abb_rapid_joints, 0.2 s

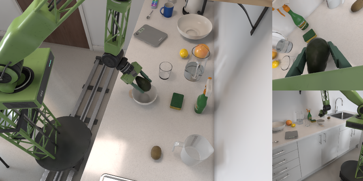R joints -7 47 144 -151 58 24, 715 -21 153, 68 -33 -66, -59 -77 -22, 63. Torso joints 868. Base. Camera 641 -622 1001, 2 56 -83, 100 -4 -1
MoveAbsJ [-6.8,47.3,143.8,-151.4,58.4,24.1], vmax, fine, tool0;
g_MoveTo 63.3;
Set_torso [868.2];
Set_base [0.0,0.0,0.0];

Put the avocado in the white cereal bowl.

MoveAbsJ [-6.5,47.2,144.0,-151.8,58.6,24.3], vmax, fine, tool0;
g_MoveTo 58.8;
Set_base [5.2,19.2,0.8];
